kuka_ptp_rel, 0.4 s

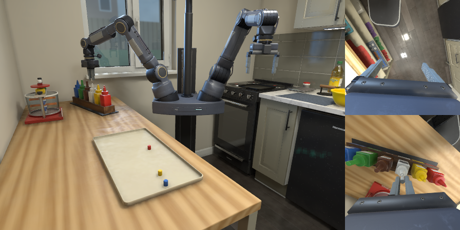R joints 48 16 -67 83 23 72 -93, -1 -647 214, 0 0 -100, 38 92 0, 13. L joints 0 10 -1 86 -20 83 1, 431 308 305, 0 0 -100, 0 100 0, 110. Torso joints 582. Base. Camera 1427 -101 395, -96 0 -29, 0 100 0

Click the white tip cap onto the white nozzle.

R: PTP_REL {A1 0.33, A2 1.83, A3 -0.90, A4 1.16, A5 2.36, A6 -1.34, A7 -1.85}
R: GRIP(0.0)
L: PTP_REL {A1 -0.02, A2 -0.01, A3 0.01, A4 -0.08, A5 0.00, A6 0.10, A7 0.00}
